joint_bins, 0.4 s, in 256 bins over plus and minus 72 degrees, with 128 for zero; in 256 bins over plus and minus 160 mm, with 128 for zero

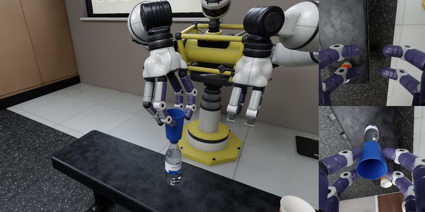R joints 117 -6 -95 37 -66 87 61, 926 110 740, 7 25 -97, -96 29 0, 51, tips 30 -38 234, 29 38 234, -29 38 234, -29 -38 234. L joints 123 40 -98 91 -72 97 -131, 770 322 711, 0 0 -100, -100 2 0, 46, tips 30 36 211, 29 -36 210, -29 -35 210, -29 36 211. Torso joints 211. Camera 1478 376 1070, -78 -46 -43, -50 86 -1

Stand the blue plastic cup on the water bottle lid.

128 128 128 128 128 128 128 119 128 114 128 128 142 128 128 142 128 128 115 128 128 128 128 128 128 128 128 58 128 128 128 128 128 128 128 128 128 128 128 128 128
